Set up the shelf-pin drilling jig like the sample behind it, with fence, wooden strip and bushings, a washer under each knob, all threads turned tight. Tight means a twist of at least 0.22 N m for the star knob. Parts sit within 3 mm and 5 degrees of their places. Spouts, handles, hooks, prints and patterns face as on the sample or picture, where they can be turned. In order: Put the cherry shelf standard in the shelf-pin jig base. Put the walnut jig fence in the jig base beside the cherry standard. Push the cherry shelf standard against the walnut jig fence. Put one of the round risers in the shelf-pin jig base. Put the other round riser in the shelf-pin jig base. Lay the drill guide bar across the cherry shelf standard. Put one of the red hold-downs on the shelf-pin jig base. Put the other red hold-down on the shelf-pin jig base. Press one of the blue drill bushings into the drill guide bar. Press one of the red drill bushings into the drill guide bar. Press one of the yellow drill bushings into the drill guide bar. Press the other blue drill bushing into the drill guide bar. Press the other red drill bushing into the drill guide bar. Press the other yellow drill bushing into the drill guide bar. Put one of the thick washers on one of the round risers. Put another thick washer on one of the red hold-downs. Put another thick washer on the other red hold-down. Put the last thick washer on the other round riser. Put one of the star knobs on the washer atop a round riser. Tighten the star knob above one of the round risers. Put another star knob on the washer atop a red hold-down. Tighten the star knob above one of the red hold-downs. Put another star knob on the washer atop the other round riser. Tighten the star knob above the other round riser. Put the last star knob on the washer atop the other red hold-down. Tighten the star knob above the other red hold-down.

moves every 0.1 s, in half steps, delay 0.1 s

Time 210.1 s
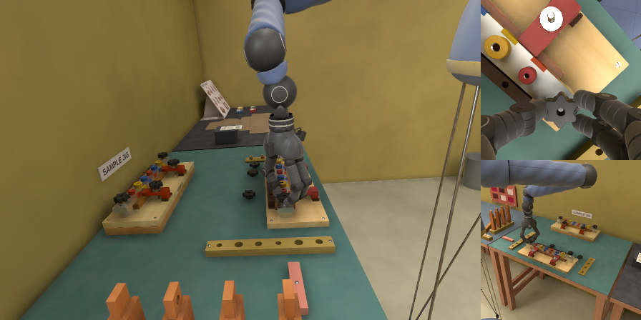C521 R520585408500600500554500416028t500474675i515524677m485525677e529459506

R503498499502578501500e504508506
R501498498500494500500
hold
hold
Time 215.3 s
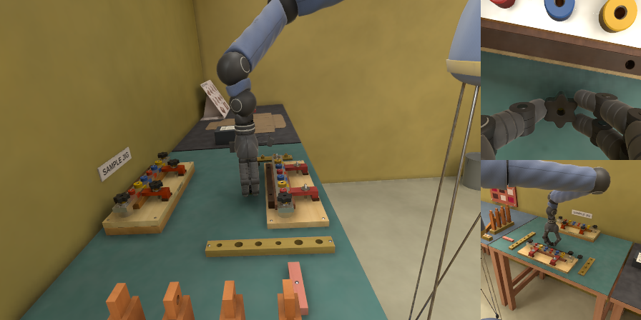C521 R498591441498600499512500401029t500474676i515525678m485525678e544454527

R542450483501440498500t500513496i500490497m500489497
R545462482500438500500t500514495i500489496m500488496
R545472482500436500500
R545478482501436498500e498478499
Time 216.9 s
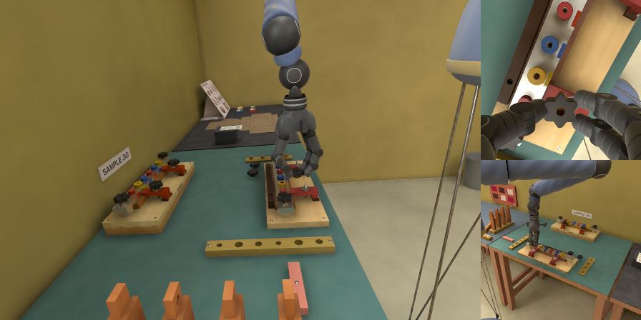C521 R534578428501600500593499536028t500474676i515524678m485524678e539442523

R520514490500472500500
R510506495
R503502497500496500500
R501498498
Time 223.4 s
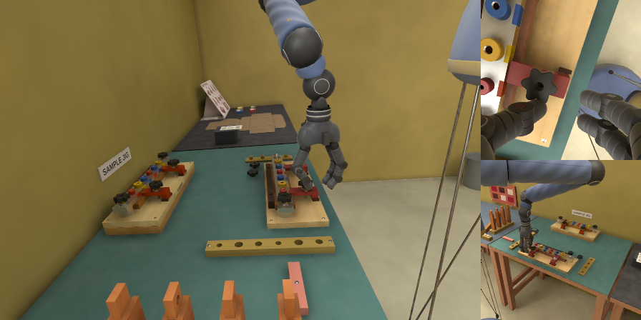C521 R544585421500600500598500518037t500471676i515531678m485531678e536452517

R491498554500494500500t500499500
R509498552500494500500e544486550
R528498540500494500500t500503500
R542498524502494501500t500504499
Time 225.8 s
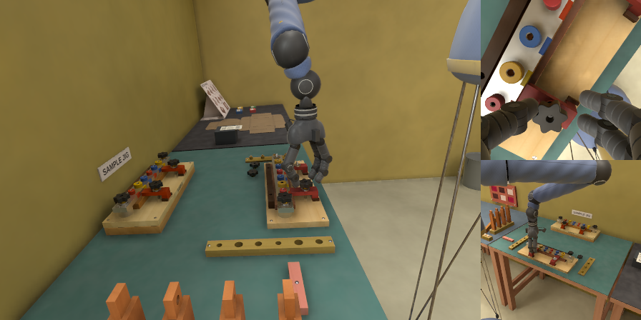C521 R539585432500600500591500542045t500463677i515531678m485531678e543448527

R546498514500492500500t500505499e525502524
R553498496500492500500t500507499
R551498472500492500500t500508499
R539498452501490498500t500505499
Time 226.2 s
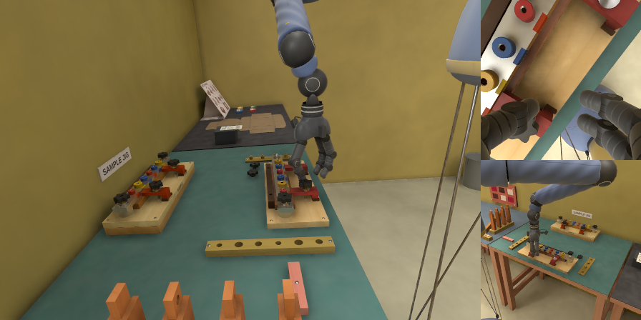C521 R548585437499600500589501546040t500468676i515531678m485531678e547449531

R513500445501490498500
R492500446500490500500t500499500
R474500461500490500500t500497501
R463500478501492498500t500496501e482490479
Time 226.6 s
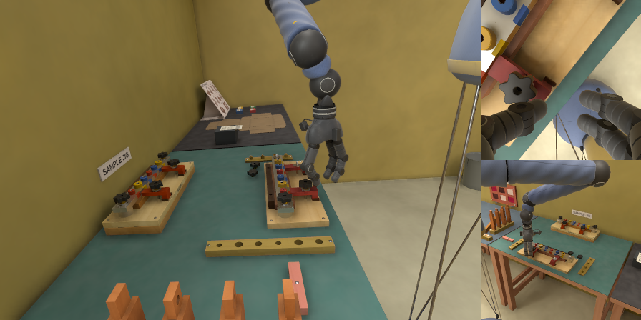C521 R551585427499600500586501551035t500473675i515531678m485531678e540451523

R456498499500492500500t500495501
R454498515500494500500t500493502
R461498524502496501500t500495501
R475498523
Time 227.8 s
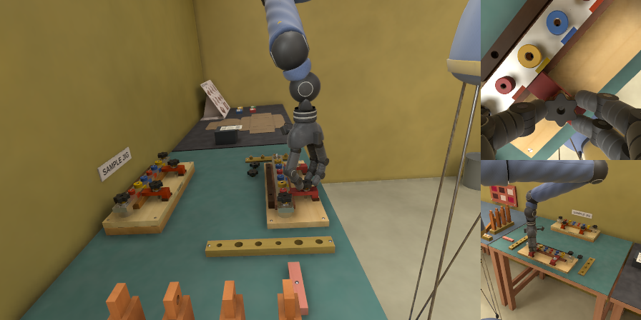C521 R538586426500600501582500557028t500474675i515525677m485523677e538449520

R501500498500506500500t500517495i500486496m500489497
R501500498500534500500
R501498498499564502500e512510513
R503500499499578502500
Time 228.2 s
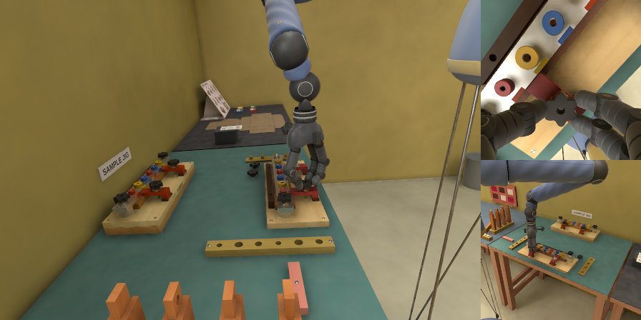C521 R538586426500600500587500549027t500474675i515525677m485523677e538449521

R503500499500580500500
R503500499500582500500e511512510
R503500499502582501500
R503500499502582501500
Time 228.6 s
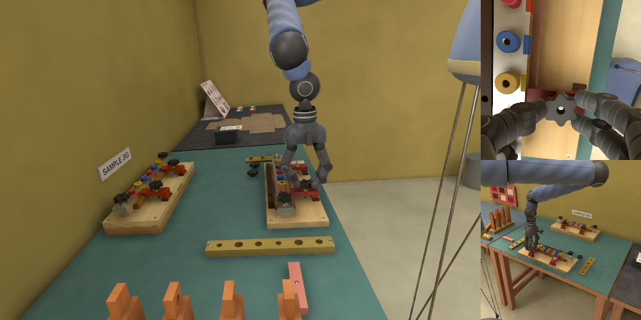C521 R538586426500600500600500492027t500474676i515525677m485523677e540452522

R503500499500580500500
R503500499500580500500e512514513
R503500499500582500500
R503500499500582500500
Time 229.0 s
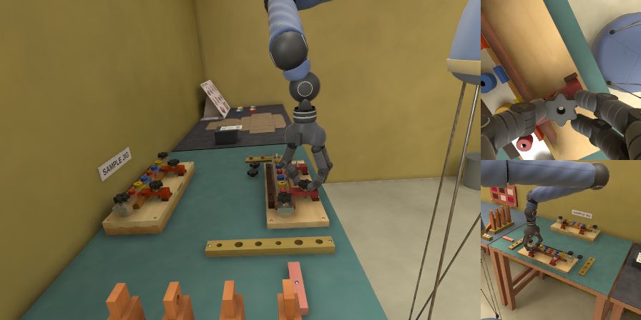C521 R538586426500600500578500437027t500474676i515525677m485523677e541455524

R504500499500578500500e511512506
R505500498502560501500
R510498497500540500500t500517494i500485496m500495499
R503498497500486500500
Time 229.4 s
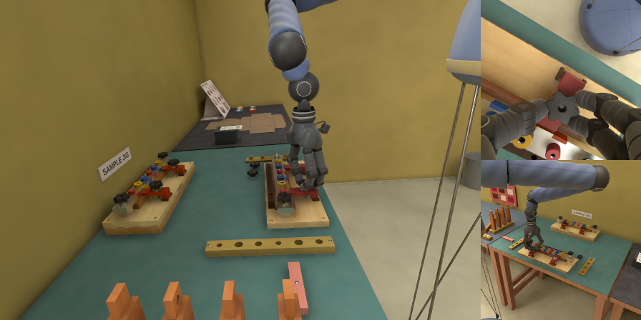C521 R537586426499600500532501405025t500474676i515524677m485519676e542457524

hold
R505498498
R504498499t500519493i500482494m500494498
hold
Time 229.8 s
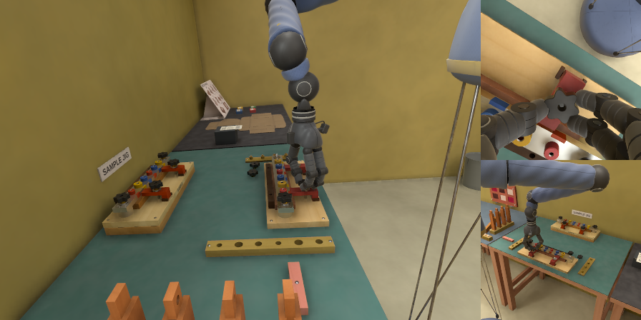C521 R537586426499600500541500409024t500475676i515525678m485518676e542457524

R504498499500510500500
R504498499500534500500
R507498498500542500500e508506507
R508498496500526500500
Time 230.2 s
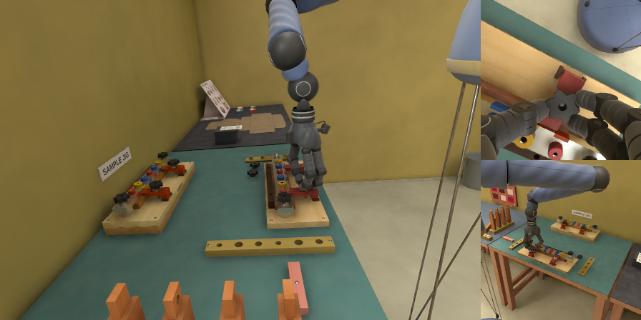C521 R536586426499600500530500405024t500475676i515524678m485519676e543457525

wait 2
R508496496t500515495i500486496m500494498
Rt500506498i500495498m500498499
Rt500499500i500501500m500501500
R508496496t500498500i500502500m500502500
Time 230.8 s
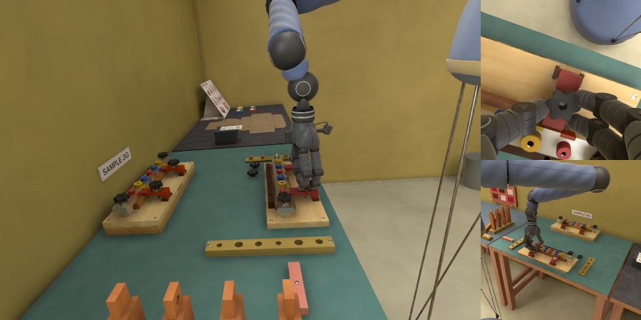C521 R536586427499600500520500402025t500474676i515524678m485520677e543457525

Rt500498500i500503500m500503500
Rt500499500i500503500
R503494497t500500499i500502500m500502500
R501480498t500500499
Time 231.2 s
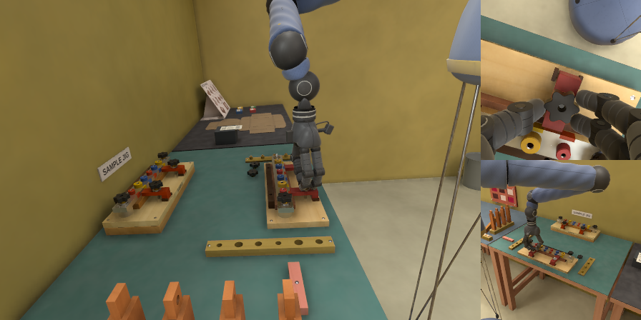C521 R537586427499600500519500402032t500470677i515527678m485523677e543457525

R494464506
R478458532500504500500m500501500
R462464563500508500500i500501500m500504500e551460554
R452476580500510500500t500500501m500504501e559464560
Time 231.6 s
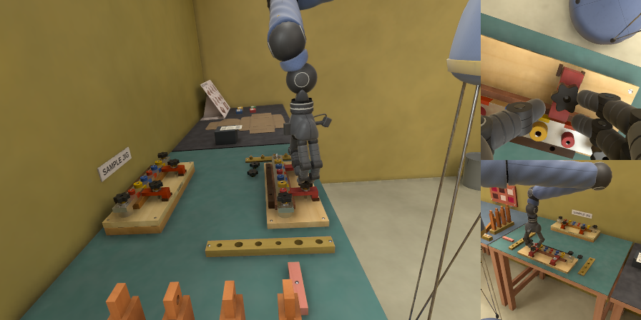C521 R535580430499600500518500402033t500470676i515528678m485524677e546453529

R445488587500510500500t500499501m500504501
R443498586501512498500
R444502584500512500500
R446506585502512501500
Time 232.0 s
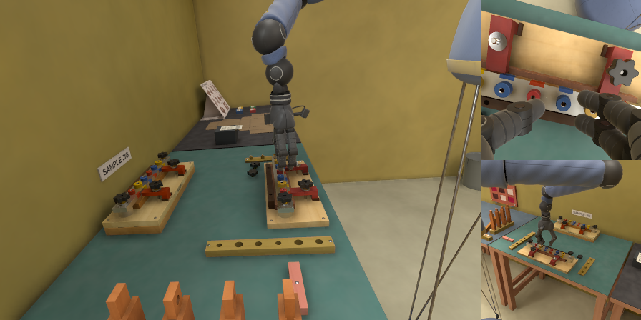C521 R523577448500600499510499400036t500470677i515529678m485528678e558447540

R447512587502512501500e542494532
R446518585502512501500e534498525
R447522583502512501500e527508518
R451532576502510501500e521514514
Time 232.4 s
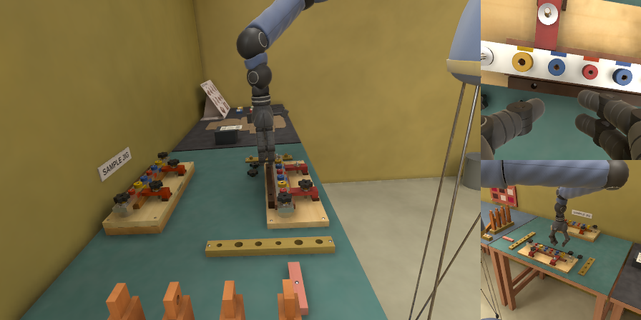C521 R511580467500600499501499400036t500470677i515529678m485528678e566446547

R458540568501508503500e512518507
R471540545501506503500m500501500
R486532521
R497518503
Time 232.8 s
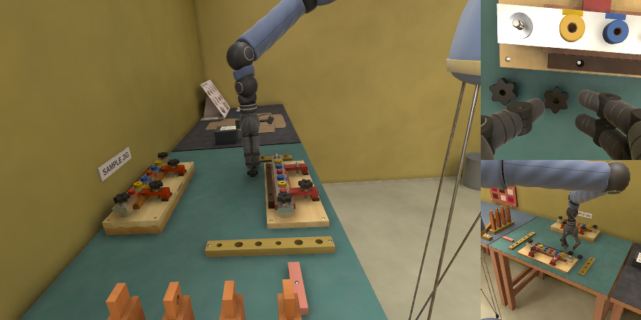C521 R502588482500600500494500400036t500470677i515529678m485528678e569449549

hold
hold
hold
hold
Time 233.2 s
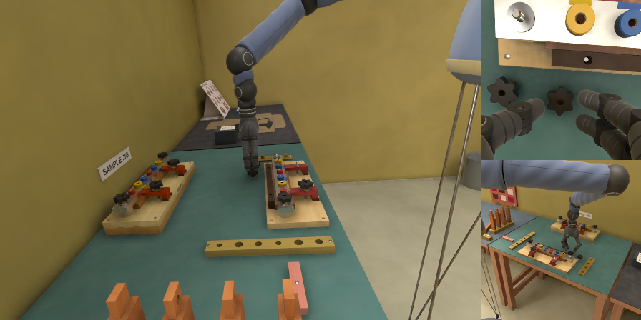C521 R501591483500600500494500400037t500470677i515529678m485529678e569451548

R501496498
hold
hold
R501496496
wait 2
R501514498500502500500
R500530500
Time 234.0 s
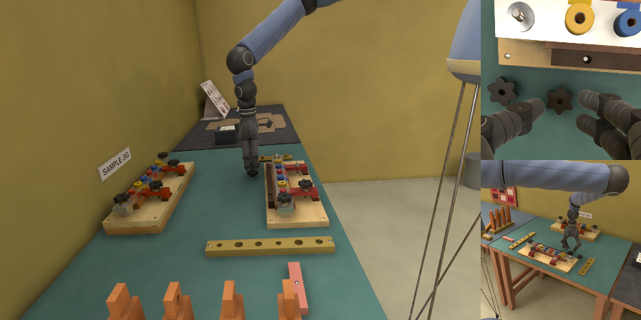C521 R501591483499600500494500400037t500470677i515529678m485529678e568451548

R500534500
R501526498t500504500i500496500m500496500
R503514497t500505500
R503504499t500505500i500495500m500496500
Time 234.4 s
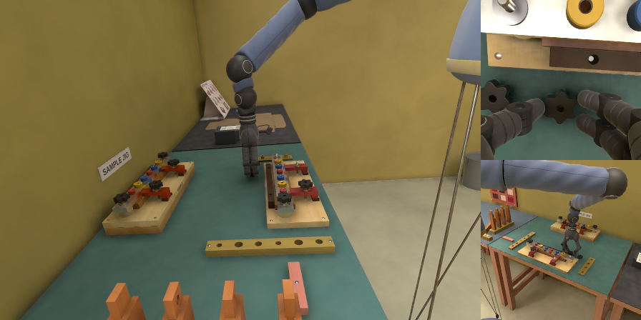C521 R501598483500600500493500400036t500470677i515528678m485529678e568455547

Rt500499500i500501500m500496500
Rt500505498i500496499m500497499
Rt500511496i500492498m500493498
Rt500517494i500488496m500490496
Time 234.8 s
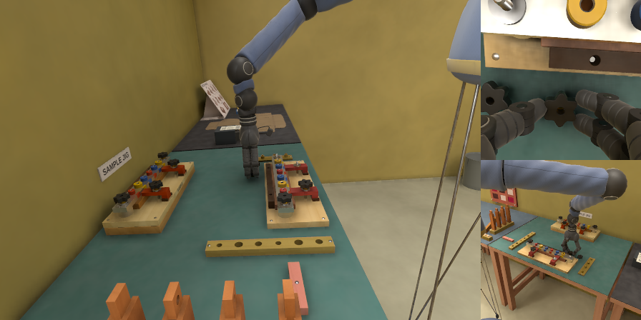C521 R501598483500600500493500400031t500472677i515526678m485525678e568455547

R501494498m500489497
R503482497i500488496
R505466498500494500500m500489497e504478506
R512450502500474500500
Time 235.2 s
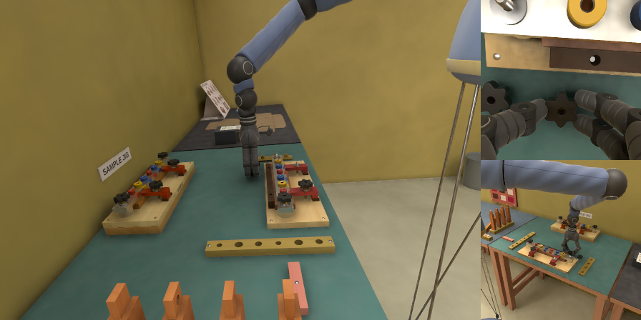C521 R501597483500600500493500400028t500475676i515525678m485525678e568455547

R519440505500454500500
R526446505500442500500
R529456508498436499500e521468514
R529468508499434497500e519468513
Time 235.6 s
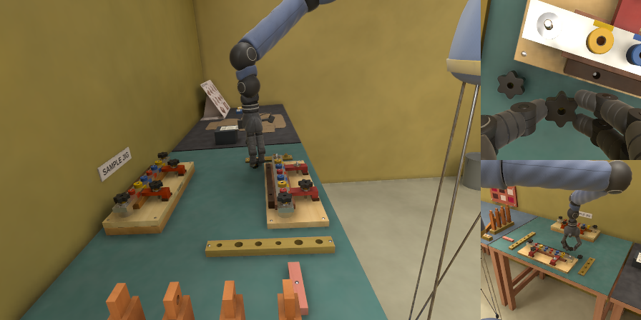C521 R504587484499600500523500403028t500475676i515525678m485525678e572447551

R527472508501432498500
R527476508500434500500
R530478506500434500500
R531482507501434498500e519484511
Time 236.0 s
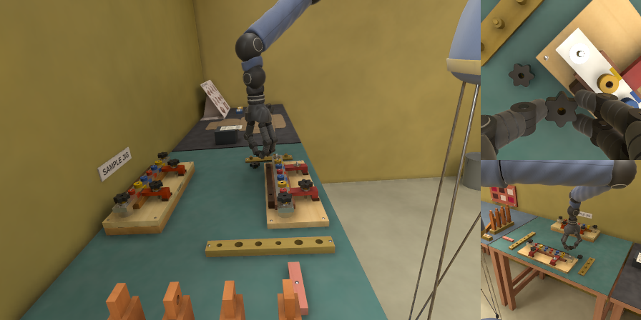C521 R510581487500600499567499426028t500475676i515525678m485525678e577440554

R529484508501434498500e514482507
R527486508500434500500
R530488506500432500500e530512517
R529490508501434498500e530516517
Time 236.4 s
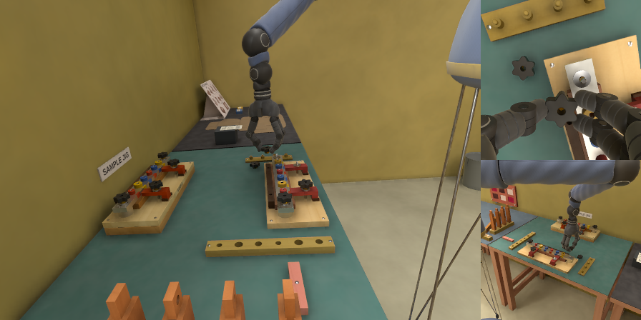C521 R517578489500600500597500474028t500475676i515525678m485525678e583438557

R529496508499434497500e523506513
R528500506499436497500e518496509
R526500505500440500500e518496509
R520506503500454500500e511502506
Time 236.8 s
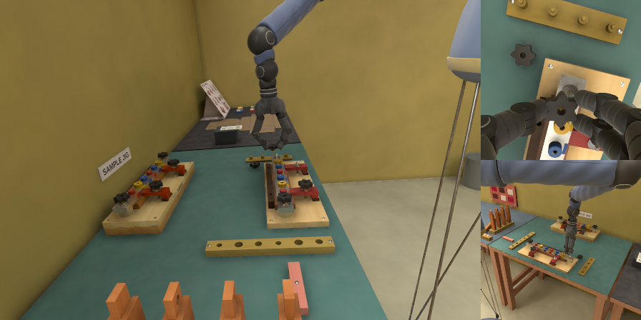C521 R522577491502600500598498517028t500475676i515525678m485525678e586438559

R512510502500470500500e508502503
R507508498500484500500
hold
R501494498
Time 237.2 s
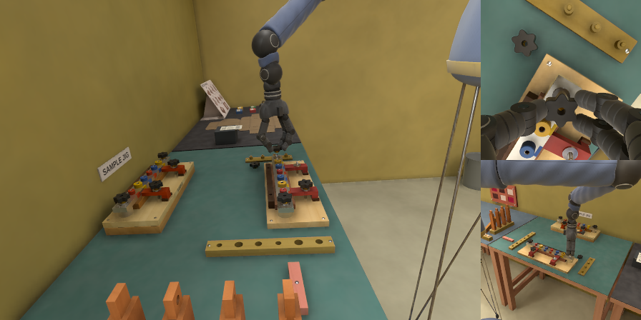C521 R525580492502600500591498542028t500475676i515525678m485525678e587438559

hold
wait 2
R501498498
R501502498501500498500
R501506498501500496500
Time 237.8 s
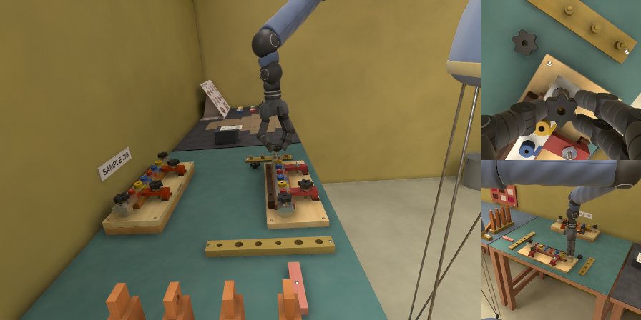C521 R525580492502600500591498542028t500475676i515525678m485525678e587438559

R500506500e494516498
R500506500501500498500
R503508499
R503508499
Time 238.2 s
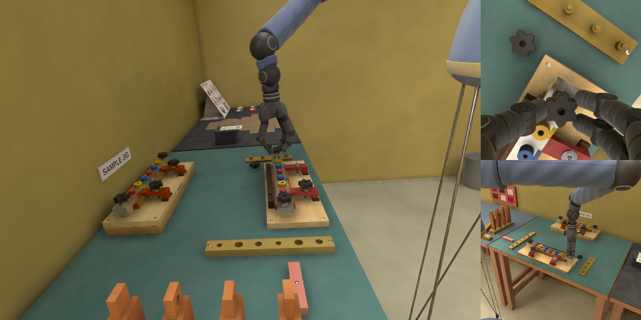C521 R525582493504600501591496542028t500475676i515525678m485525678e586440559

R501508496
R501506496
hold
hold
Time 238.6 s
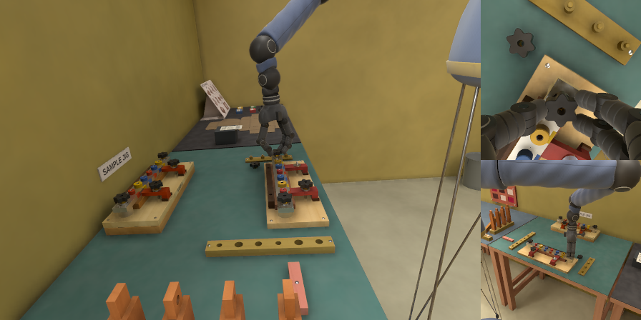C521 R525584493504600501591496542028t500475676i515525678m485525678e585441558

hold
hold
Rt500513496m500488496
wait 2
R501498496502506501500
R501498496504540501500t500516495i500486496m500486496
R501498498504576499500t500517494i500485495m500485495
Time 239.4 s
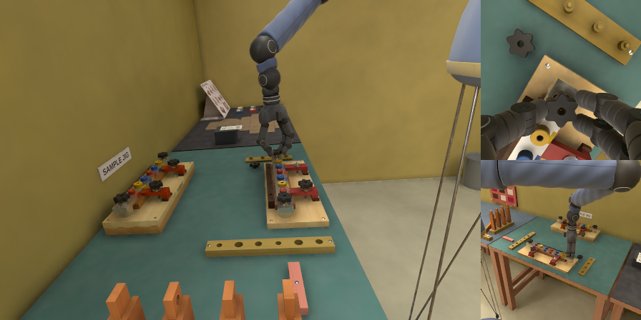C521 R525584493504600501592496540028t500475676i515525678m485525678e585441558

R501498498504592499500e507514505
R503498497504596501500i500486495m500486495
R503498497504572501500t500508498i500493498m500493498
R501498496503534499500t500499500i500501500m500501500
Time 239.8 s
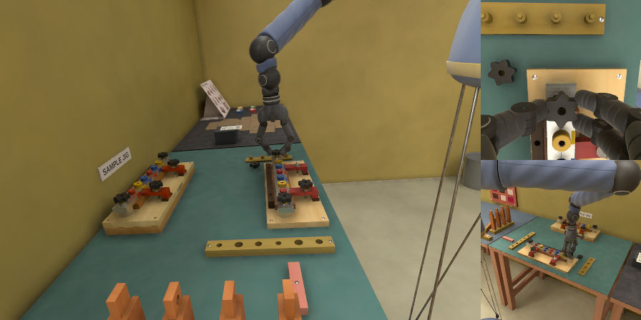C521 R525584493504600501597497478027t500475676i515525678m485525677e587444559

R501498496t500499500i500502500m500502500
Rt500498500i500503500m500503500
R501498496500498500500t500497500i500504500m500504500
Rt500497500
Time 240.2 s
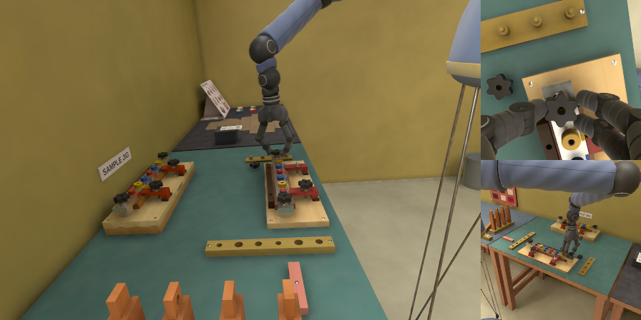C521 R525584493504600502593497463032t500473676i515527678m485527678e587445559

hold
R503496499t500498500
R509494499499500504500m500501500
R518492498499500508500t500498500
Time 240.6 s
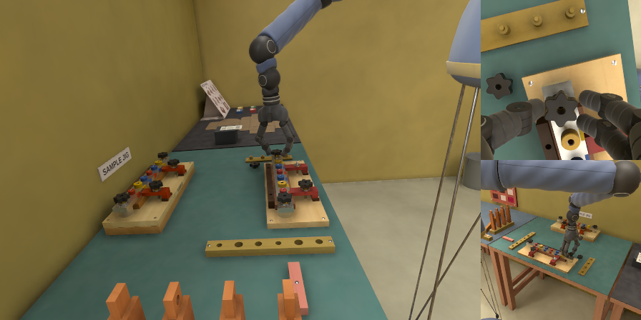C521 R525584492504600502593497464038t500470676i515530678m485530678e587445559

R524494504499498508500e540494519
R527496518501496504500
R533496520500494500500
R542496513500494500500t500505499
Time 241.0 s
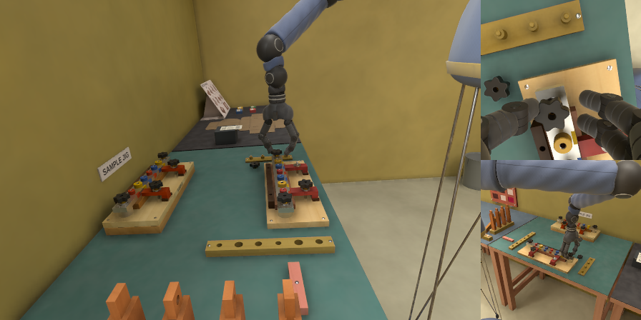C521 R529583494499600501594501465044t500464677i515530678m485531678e594444562

R546498497500492500500
R547498477500492500500t500507499
R532498458500492500500
R513498445500490500500t500506499
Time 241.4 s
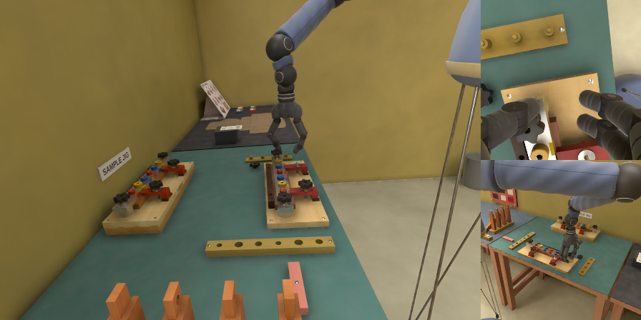C521 R538583496499600501595501470042t500466677i515530678m485531678e601445565

R489498447501490498500t500503500
R471498456501492498500t500501500e447498481
R461498473500492500500t500498501e457496482
R456498493500492500500t500496501e471498487
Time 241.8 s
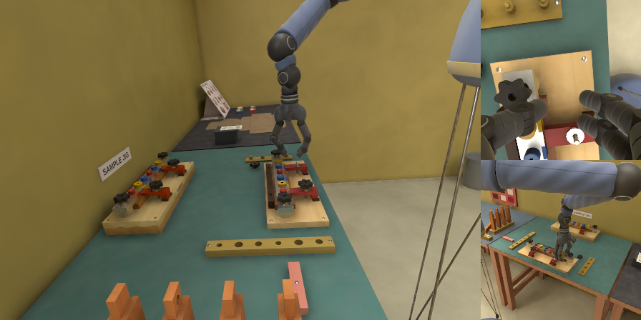C521 R537583485500600501597501475034t500474675i515530678m485531678e592445561

R460498515498492499500t500494501e492496497
R469498533500492500500t500493501
R485498548502494501500t500492502
R503498556500494500500
